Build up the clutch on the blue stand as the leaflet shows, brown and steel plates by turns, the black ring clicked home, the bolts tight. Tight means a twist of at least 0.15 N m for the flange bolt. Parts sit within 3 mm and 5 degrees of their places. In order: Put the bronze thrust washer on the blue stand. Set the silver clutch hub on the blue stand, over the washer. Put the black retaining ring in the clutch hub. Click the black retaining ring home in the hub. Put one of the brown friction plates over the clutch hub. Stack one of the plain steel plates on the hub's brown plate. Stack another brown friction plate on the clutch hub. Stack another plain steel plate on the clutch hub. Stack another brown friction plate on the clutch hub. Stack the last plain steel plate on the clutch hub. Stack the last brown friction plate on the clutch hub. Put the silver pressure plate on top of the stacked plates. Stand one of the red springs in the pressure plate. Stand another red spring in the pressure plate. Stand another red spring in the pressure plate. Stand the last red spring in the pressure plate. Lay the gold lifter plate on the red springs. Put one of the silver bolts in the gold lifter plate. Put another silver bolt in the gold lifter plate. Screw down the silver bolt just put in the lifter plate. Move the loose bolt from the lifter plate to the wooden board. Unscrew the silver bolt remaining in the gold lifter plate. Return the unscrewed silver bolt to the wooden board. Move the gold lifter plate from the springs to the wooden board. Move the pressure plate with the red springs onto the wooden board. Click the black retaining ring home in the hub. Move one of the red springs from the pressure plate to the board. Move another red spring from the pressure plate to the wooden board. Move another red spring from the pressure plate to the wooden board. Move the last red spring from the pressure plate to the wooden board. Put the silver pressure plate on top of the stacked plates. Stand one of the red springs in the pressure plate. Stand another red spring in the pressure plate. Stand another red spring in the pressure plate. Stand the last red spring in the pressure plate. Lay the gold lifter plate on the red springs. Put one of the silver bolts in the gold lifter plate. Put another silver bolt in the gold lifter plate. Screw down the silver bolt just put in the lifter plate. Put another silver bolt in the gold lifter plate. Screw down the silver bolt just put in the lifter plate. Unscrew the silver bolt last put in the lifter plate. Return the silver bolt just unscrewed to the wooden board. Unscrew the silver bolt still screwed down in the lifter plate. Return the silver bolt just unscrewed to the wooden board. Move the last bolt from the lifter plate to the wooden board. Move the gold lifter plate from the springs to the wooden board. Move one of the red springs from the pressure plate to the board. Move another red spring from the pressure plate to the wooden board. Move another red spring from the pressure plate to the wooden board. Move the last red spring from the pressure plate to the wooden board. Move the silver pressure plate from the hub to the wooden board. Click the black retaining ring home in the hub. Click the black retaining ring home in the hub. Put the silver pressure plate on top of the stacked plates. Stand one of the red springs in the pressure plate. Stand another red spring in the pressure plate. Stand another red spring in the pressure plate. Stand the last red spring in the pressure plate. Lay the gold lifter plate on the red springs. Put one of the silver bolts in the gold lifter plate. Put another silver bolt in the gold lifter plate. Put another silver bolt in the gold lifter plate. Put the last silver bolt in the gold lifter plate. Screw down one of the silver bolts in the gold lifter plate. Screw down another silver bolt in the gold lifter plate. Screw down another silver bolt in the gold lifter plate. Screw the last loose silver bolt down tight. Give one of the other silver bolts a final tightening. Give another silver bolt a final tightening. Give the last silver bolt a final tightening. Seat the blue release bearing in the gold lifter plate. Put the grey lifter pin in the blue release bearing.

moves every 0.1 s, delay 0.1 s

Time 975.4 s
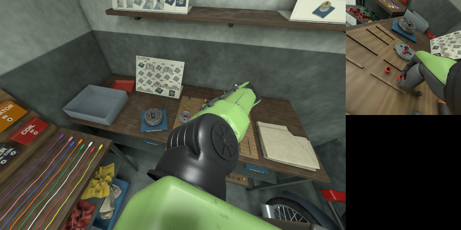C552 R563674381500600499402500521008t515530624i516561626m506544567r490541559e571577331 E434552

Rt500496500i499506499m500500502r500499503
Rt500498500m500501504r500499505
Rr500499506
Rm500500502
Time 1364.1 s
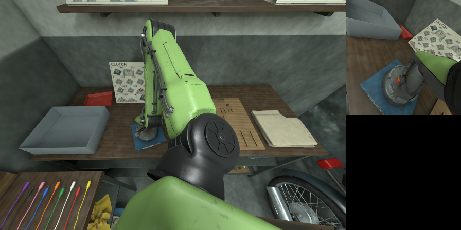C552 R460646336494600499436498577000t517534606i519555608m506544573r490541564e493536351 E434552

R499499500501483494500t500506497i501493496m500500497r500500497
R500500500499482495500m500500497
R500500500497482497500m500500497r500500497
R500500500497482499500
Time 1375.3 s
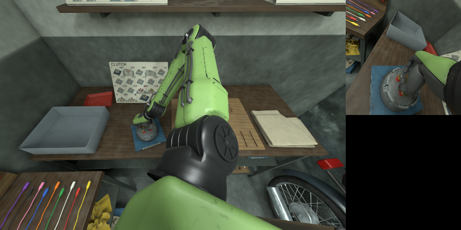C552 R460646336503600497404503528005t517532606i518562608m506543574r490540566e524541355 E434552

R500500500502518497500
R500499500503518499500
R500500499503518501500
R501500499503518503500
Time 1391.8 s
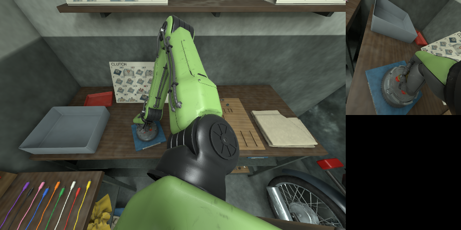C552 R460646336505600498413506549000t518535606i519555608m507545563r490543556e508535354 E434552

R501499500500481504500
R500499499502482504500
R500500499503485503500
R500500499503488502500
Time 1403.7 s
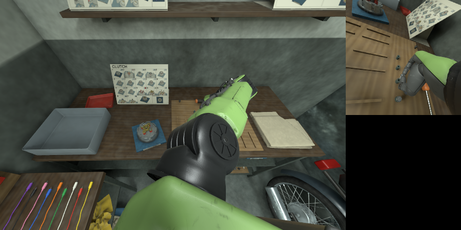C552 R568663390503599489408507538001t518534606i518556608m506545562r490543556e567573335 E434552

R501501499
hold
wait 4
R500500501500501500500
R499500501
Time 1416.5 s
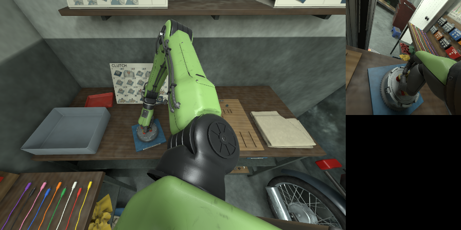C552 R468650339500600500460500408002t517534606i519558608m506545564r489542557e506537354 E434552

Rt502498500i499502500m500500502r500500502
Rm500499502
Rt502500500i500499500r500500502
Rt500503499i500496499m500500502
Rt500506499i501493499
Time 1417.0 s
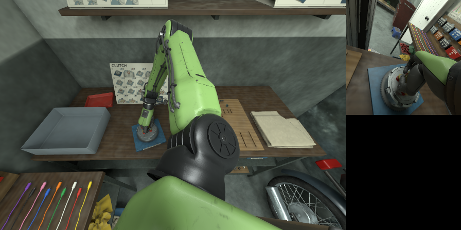C552 R469650339500600500460500408005t520532606i518561608m506544567r489542559e506537354 E434552

Rt500508498i501491498
Rt499506498i501493498
Rt498506498m500500501
hold
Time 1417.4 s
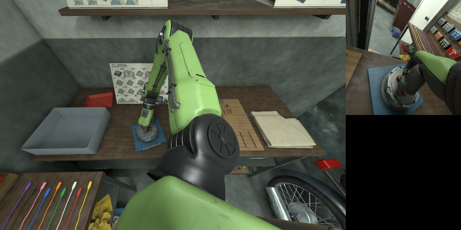C552 R468649339500600500460500408001t519535606i518556608m507545568r489542560e505537354 E434552

Rt497506497i502493497r500499501
Rt497507497i503493497
hold
Rt498508497i502493497
Rt499508497i501493497
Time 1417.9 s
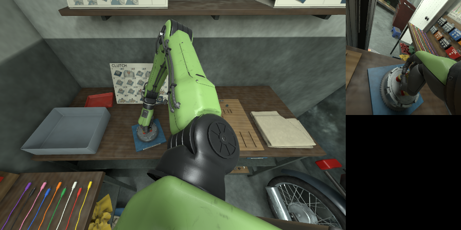C552 R468649339500600500460500408000t515535606i522555608m507545569r489541561e506537354 E434552

Rt500508497i500493497
Rt497501500i502499500
Rt495498500i502502500
Ri503503500
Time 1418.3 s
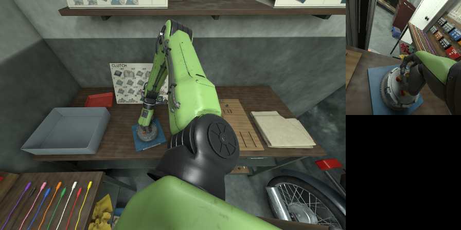C552 R468649339500600500460500408000t512537606i525553608m507545569r489541561e506537354 E434552

Rt500497499i501505500
Rt505497500i496505500
Rt509497500i491504500
Rt509498500
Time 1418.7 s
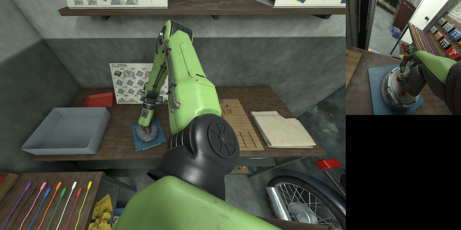C552 R469650339500600500460500408002t511535606i526558608m507545569r489541561e506537354 E434552

Rt506500499i495499499
Rt502503499i499494499
Rt500507498i501491498
Rt498507499i501491498
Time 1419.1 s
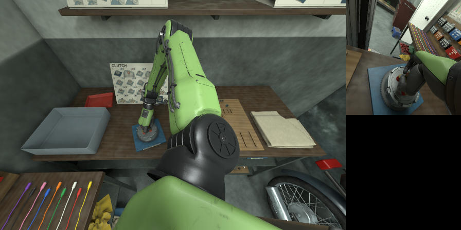C552 R468650339500600500460500408003t520534605i518559607m507545569r489541561e506537354 E434552

hold
Rt498506498
Rt498507497i502494497
hold
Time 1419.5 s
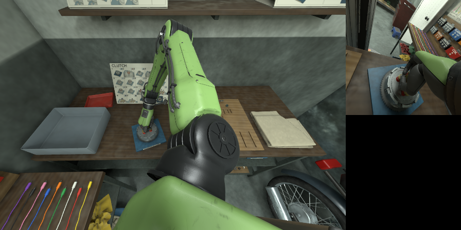C552 R468649339500600500460500408001t518535607i519556608m507545569r489541561e505537354 E434552

Rt497507497i503493497
Rt498508497
Rt498508497i502493497
Rt499509497i501492497
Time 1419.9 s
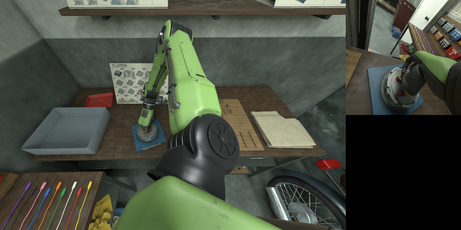C552 R468649339500600500460500408000t514536607i523555609m507545569r489541561e506537354 E434552

Rt497502499i502498499
Rt496499499i502501499
Rt496498499i502504500
Rt498497499
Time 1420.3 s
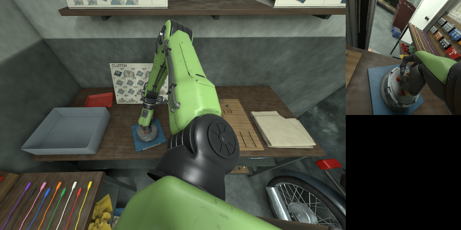C552 R468649339500600500460500408000t510537606i526554608m507545569r489541561e506537354 E434552

Rt503497500i498504500
Rt507496500i493504500
Rt510497500i491503500
Rt508499500i494501500
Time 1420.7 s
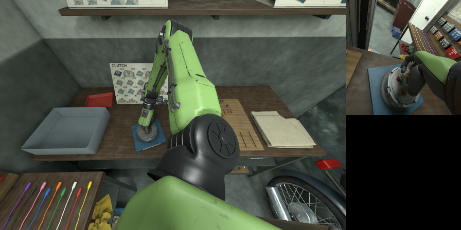C552 R469650339500600500460500408004t514533606i523560608m507545569r489541561e506537354 E434552

Rt504502499i498496499
Rt501506499i500492498
Rt500508498i501491497
Rt498506499
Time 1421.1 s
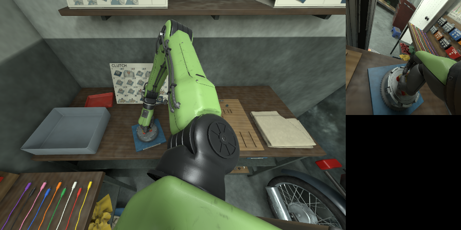C552 R468649339500600500460500408001t520535606i519556608m507545569r489541561e506537354 E434552

Rt498506498
Rt498506497
Rt497507497i502493497
Ri503493497
Rt497508497
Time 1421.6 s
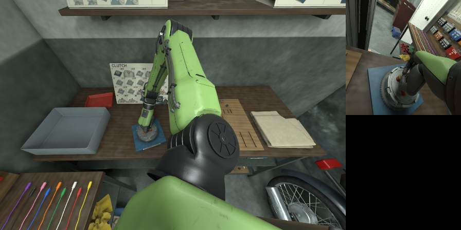C552 R468649339500600500460500408000t517535607i520556608m507545569r489541561e506537354 E434552

Rt498508497i502492497
Rt499508497
hold
Rt496501499i501500500
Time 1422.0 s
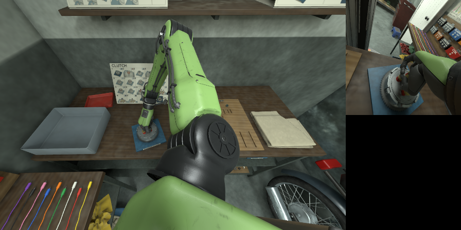C552 R468649339500600500460500408000t512537607i525553608m507545569r489541561e506537354 E434552

Rt495498499i502503500
Rt496498499
Rt501497500i500505500
Rt506496500i495505500
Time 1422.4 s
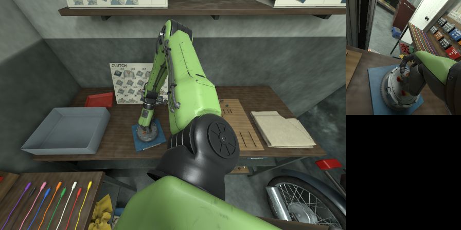C552 R469650339500600500460500408000t509536605i527556608m507545569r489541561e505537354 E434552

Rt509496500i491504500
Rt509498500
Rt505501500i496498500
Rt502504499i500494499
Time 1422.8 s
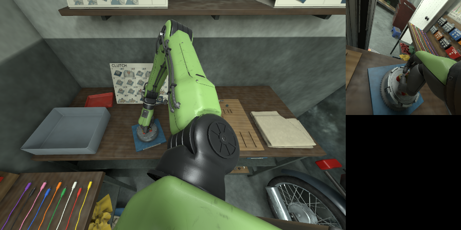C552 R469650339500600500460500408005t519533606i519560608m507545569r489541561e506537354 E434552

Rt500507498i501491498
Rt498507498i501492497
hold
hold
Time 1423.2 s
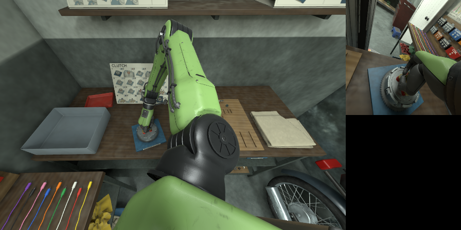C552 R468649339500600500460500408001t519535606i519556608m507545569r489541561e506537354 E434552

Rt498507497i502493497
Ri503493497
Rt497507497
Rt497508497i502492497
Rt498508497
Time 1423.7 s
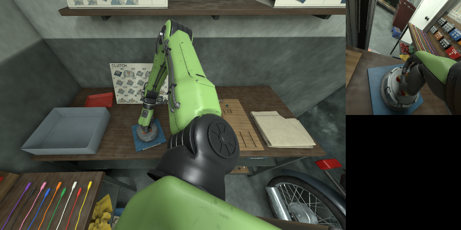C552 R468649339500600500460500408000t516535606i522556608m507545569r489541561e506537354 E434552

Rt499508497i500493497
Rt497502500i502499500
Rt496499499i503502500
Rt496498499i503503500
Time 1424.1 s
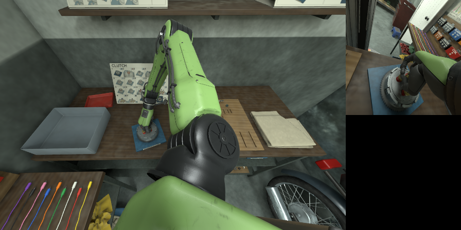C552 R468649339500600500460500408000t511537607i525553608m507545569r489541561e506537354 E434552

Rt498497499i501504500
Rt503497500i496505500
Rt508496500i492504500
Rt510497500i491503500
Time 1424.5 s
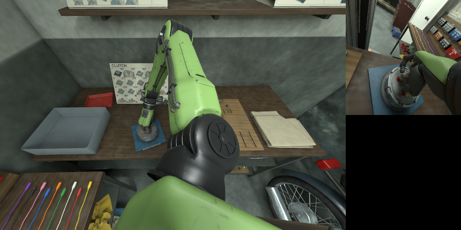C552 R468650339500600500460500408001t510535605i526558608m507545569r489541561e506537354 E434552

Rt507500500i495500500
Rt503503499i499495499
Rt501507499i501492498
Rt500507498i501491497
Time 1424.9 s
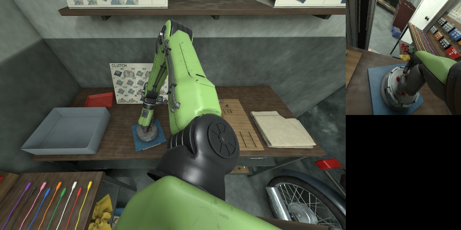C552 R468650339500600500460500408003t519534605i518559608m507545569r489541561e506537354 E434552

Rt499506499i501493498
Rt498506498
hold
Rt497507497i502493497
Rt497507497i503493497
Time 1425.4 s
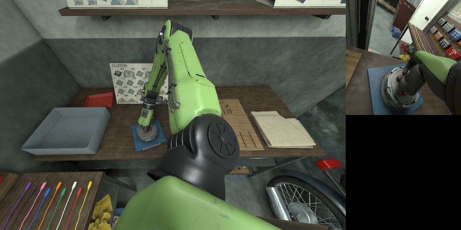C552 R468649339500600500460500408001t518535607i519556608m507545569r489541561e505537354 E434552

Rt497508497
Rt498508497i502493497
Rt498509497i500492497
hold
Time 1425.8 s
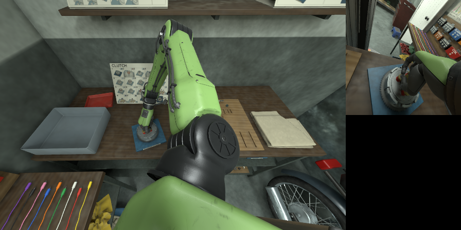C552 R468649339500600500460500408000t514536607i523555609m507545569r489541561e506537354 E434552

Rt496500499i502500499
Rt496498499i503503500
hold
Rt501497499i499505500
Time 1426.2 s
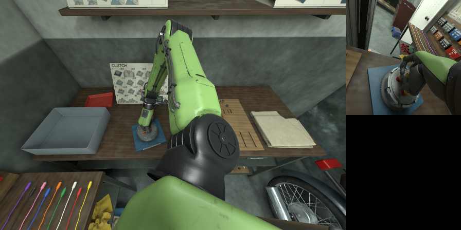C552 R469649339500600500460500408000t510537606i526554608m507545569r489541561e506537354 E434552

Rt506496500i494505500
Rt510496500i491504500
Rt509498500i493501500
Rt505502499i497497499
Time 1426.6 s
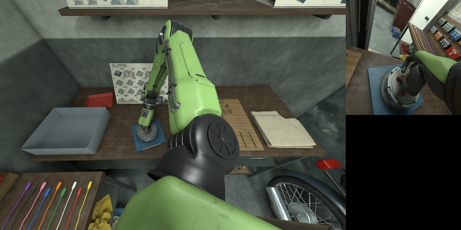C552 R469650339500600500460500408004t515533606i522560608m507545569r489541561e506537354 E434552

Rt501505499i500493498
Rt500508498i501491497
Rt498506499
hold
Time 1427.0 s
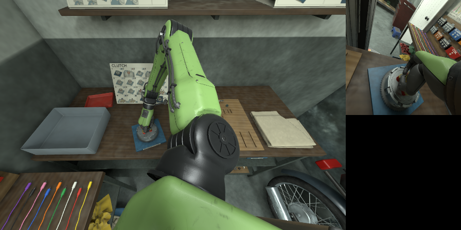C552 R468649339500600500460500408001t519535606i519556608m507545569r489541561e506537354 E434552

Rt498506497i502493497
Rt498507497
Rt497507497i503493497
Rt497508497
Ri502493497
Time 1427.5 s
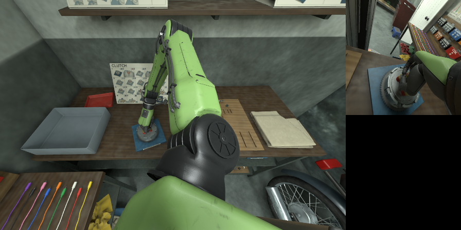C552 R468649339500600500460500408000t516535606i521556608m507545569r489541561e505537354 E434552

Rt498508497
Ri500493497
Rt496501499i501499500
Rt495498499i502502500
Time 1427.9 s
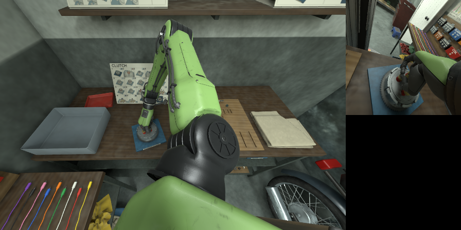C552 R468649339500600500460500408000t512537607i525554608m507545569r489541561e506537354 E434552

Ri502504501
Rt500497500i501505500
Rt505497500i496505500
Rt509497500i492504500
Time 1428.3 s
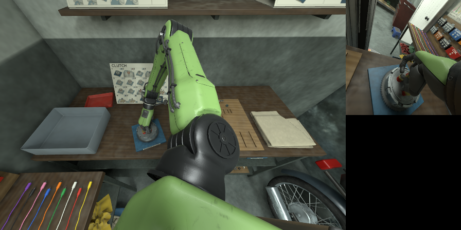C552 R469650339500600500460500408000t509536605i527556608m507545569r489541561e505537354 E434552

Rt510498500i492503500
Rt506500500i495499500
Rt502503499i499494499
Rt500507498i501491498
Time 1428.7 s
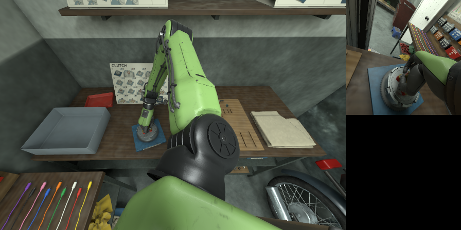C552 R469650339500600500460500408005t520533606i519560608m507545569r489541561e506537354 E434552

Rt498507499i501492498
hold
Rt498506498i501494497
Rt498507497i502493497
Rt497507497
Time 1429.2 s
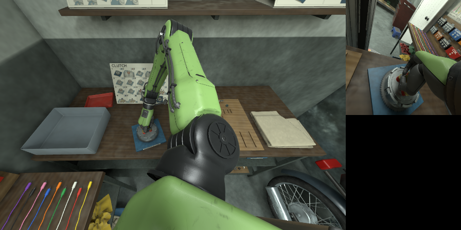C552 R468649339500600500460500408001t518535607i519556608m507545569r489541561e505537354 E434552

Ri502493497
Rt497508497i502493497
Rt498508497
Rt499508497i501493497
